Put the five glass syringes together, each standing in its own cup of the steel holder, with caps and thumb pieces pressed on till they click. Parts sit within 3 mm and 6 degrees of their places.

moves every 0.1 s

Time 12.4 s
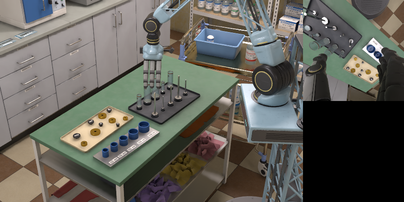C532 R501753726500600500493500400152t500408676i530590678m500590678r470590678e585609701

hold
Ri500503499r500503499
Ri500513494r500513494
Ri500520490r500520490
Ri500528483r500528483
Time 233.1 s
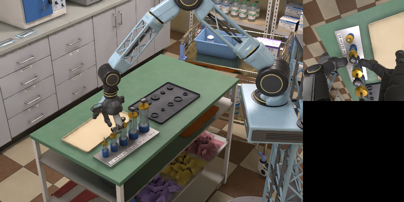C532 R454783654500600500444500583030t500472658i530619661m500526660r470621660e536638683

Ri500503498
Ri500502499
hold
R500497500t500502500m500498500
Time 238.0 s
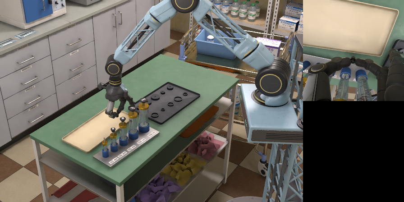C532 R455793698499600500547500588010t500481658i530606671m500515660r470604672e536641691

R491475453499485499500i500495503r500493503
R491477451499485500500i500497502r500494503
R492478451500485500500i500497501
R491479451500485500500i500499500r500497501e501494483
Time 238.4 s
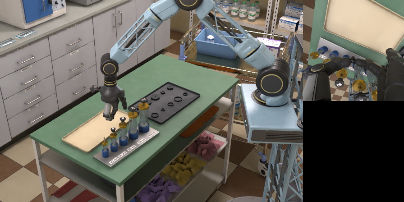C532 R451782677500600500525500597010t500481658i530600674m500515660r470596676e537636682

R490479451500485500500e500496485
R491479452499485500500i500497501
R491478451499485500500
R491482453500485499500
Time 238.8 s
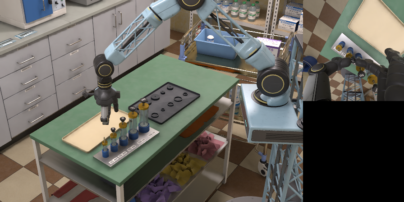C532 R447774659500600500506500600010t500481658i530598675m500515660r470594676e538634675

R493498461500484499500i500497501
R495515472500484500500
R497520485499489500500e488513501
R499515495499495500500e492509504
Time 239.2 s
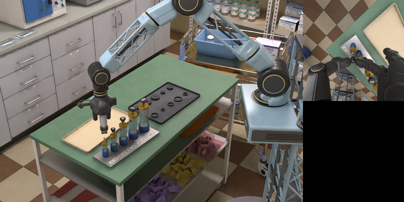C532 R445775643500600501482499598010t500481658i530595676m500515660r470594676e533638671

R500508501e497505503
Re500501501
R500500500
hold
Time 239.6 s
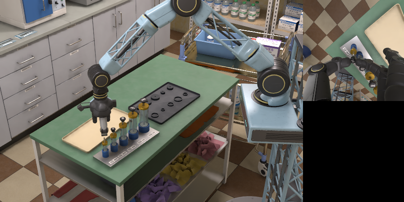C532 R444778643500600500480500598010t500481658i530594676m500515660r470594676e532639671

R500502501t500508495i500501500m500487493r500501500
R500509501t500513492i500503499m500481488r500503499
R500517501t500514491i500501500m500478487r500501500
R500518500t500515491
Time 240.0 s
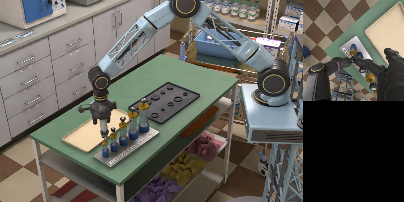C532 R444782643500600500480500598010t500481658i530597676m500515660r470597675e531641671

R500513500i500498500r500498501
R500510500
R500512500i500499500
R500515500
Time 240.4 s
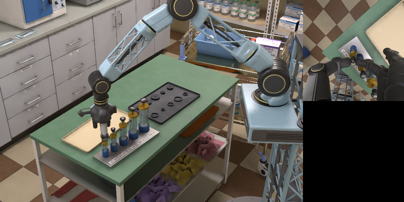C532 R444786643500600500480500598010t500482658i530594676m500515660r470595676e529643671

R501519500t500514492m500477486
R501518501
hold
hold
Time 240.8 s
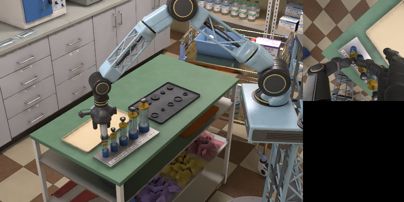C532 R444787643500600500480500598011t500481656i530595676m500516658r470595676e528644670

R501506500t500513495m500478490e499503503
R501498500t500512496m500481492
R501490501t500511496m500483493
R501485500t500510495m500485492
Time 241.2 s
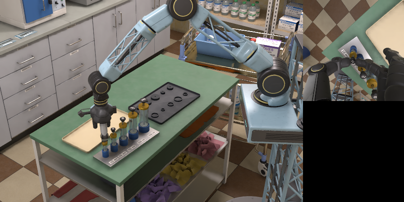C532 R444786643500600500480500598010t500481659i530595676m500514660r470595676e529643671

R501488500m500486492
R500496500t500509495
Rm500487493
Rt500508495m500488493
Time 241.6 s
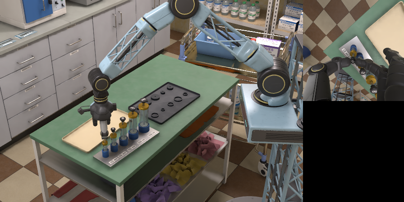C532 R444783643500600500480500598010t500481659i530595676m500514660r470595676e530642671

hold
hold
R500506500t500506496m500491495
R500511500t500502499m500497499
R500509500t500499500m500501500
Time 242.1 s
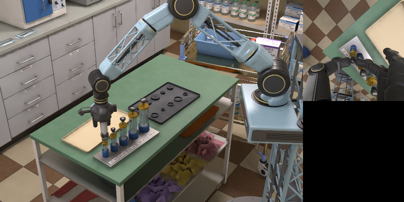C532 R444785643500600500480500598010t500481659i530595676m500514660r470595676e529643671

hold
Rt500498500
Rt500497500i500509496m500504500r500508496
Rt500495500i500516491m500507500r500517491
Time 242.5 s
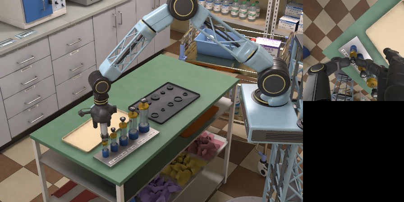C532 R444786643500600500480500598012t500480659i530595676m500515660r470595676e529643671

Rt500495500i500517491m500508500r500519489
Rt500496499i500516490r500516489
Rt500498499i500513491r500513490
Ri500511491r500510492
